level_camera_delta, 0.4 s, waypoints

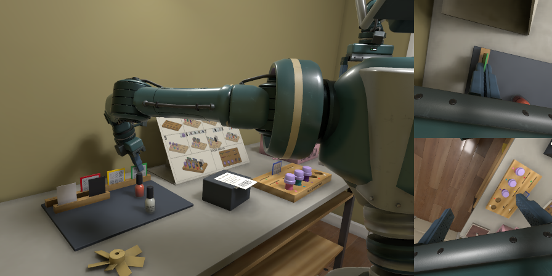R 465 35 855, 0 100 0, -100 0 9, 110. L -220 351 941, 27 93 26, 69 0 -73, 2. Base. Camera 414, 1 24 97, 100 -5 0

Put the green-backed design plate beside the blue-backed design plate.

R500500500 L507417493500500500499 B500500500
